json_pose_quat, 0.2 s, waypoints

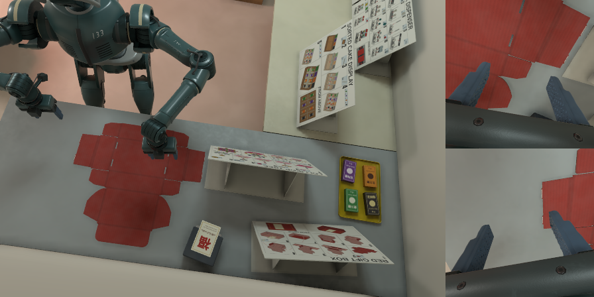R 385 -124 193, 0 0 -100, 3 100 0, 74. L 533 305 174, 6 7 -100, 3 100 7, 75. Base. Camera 927 427 1313, -35 8 -93, 2 100 8
{"right": {"position": [0.385, -0.124, 0.193], "rotation": [0.002, -0.017, -1.000, -0.001], "gripper": 0.074}, "left": {"position": [0.533, 0.305, 0.174], "rotation": [0.027, 0.015, 0.999, 0.035], "gripper": 0.075}, "base": [0.000, 0.000, 0.000]}

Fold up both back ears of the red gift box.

{"right": {"position": [0.416, -0.128, 0.166], "rotation": [-0.002, -0.028, -1.000, 0.000], "gripper": 0.054}, "left": {"position": [0.547, 0.319, 0.153], "rotation": [0.045, 0.024, 0.997, 0.055], "gripper": 0.053}}
